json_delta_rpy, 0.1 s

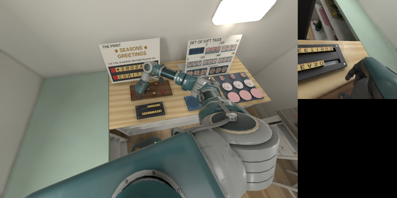R 453 -102 865, -1 -1 -100, -50 86 -1, 17, tips 15 24 124, 15 70 125, 6 43 71, -10 40 65, -22 40 57. Base. Head -20 64. Camera 112 -25 1520, 41 -15 -90, -34 -94 0

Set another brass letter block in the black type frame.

{"arm": {"position": {"x": 17.9, "y": -5.8, "z": -0.6}, "rotation": {"roll": -0.1, "pitch": 0.0, "yaw": -7.1}, "middle": {"middle_x": 0.1, "middle_y": -0.1, "middle_z": 0.9}}}
